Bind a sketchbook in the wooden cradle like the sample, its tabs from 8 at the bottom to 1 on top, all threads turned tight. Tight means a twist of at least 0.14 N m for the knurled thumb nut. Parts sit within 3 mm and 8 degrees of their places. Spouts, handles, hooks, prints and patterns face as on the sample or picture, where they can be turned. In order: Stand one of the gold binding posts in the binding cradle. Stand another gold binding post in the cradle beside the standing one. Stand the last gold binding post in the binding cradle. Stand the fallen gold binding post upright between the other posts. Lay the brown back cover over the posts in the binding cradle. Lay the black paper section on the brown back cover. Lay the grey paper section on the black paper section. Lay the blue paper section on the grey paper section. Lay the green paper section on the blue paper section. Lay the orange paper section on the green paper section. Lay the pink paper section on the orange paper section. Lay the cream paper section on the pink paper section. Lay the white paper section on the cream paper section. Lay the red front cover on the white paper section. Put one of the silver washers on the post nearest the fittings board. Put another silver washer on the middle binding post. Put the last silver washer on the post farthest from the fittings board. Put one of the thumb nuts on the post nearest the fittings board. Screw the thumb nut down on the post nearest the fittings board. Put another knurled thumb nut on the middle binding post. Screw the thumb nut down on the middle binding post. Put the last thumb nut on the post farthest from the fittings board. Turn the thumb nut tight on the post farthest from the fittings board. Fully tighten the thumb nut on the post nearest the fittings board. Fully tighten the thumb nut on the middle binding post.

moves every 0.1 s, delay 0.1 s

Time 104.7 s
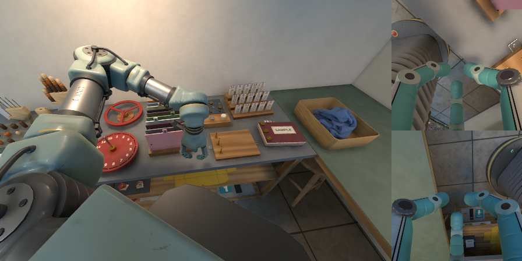C549 R645595187499600496412501548026t500479647i518510646m482510646e618508247 L499626327500600500513500599022t500520646i516491646m484491646e433548344 E528548

R479470479482504505500 L482455521500496500500
R474466475479505506500 L477451527500495500500
R472463473478506506500 L473453532500495500500
R472462472477506507500 L470458536500495500500
R472460474477506507500 L467466540500494500500
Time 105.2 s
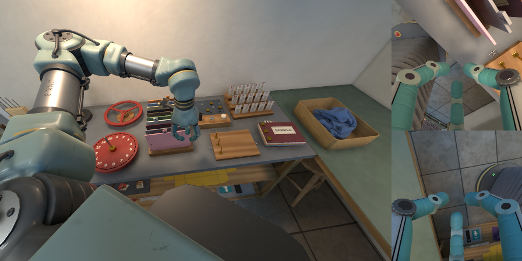C550 R635581176489594468415508553026t500479647i518510646m482510646e614513257 L490607339500600500506500600022t500519646i516490647m483491647e420538338 E528548

R472458477477506506500 L465473542500493500500
R471455482477507506500 L463480546500493500500
R470453487477507505500 L461486549500492500500
R469451491477507505500 L458491552500492501500
R469451493476507505500 L457495553500492501500
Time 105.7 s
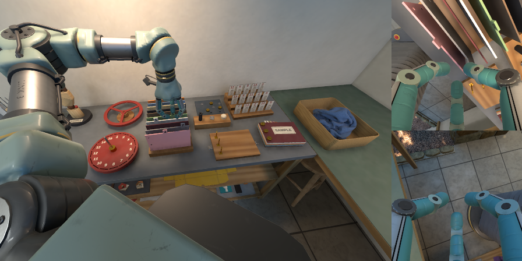C550 R624564168479579443419519556026t500479647i518510646m482510646e611520265 L477599357501600500496500600022t500519646i516490647m483491647e411536333 E528548

R469450494476507505500 L458496551501492501500
R469451496477508505500 L462497546501493500500e498497498
R469450500477508504500 L470497536501494500500e501498500
R469450505477508504500 L479498525501496500500
R469450511477508504500 L489509513
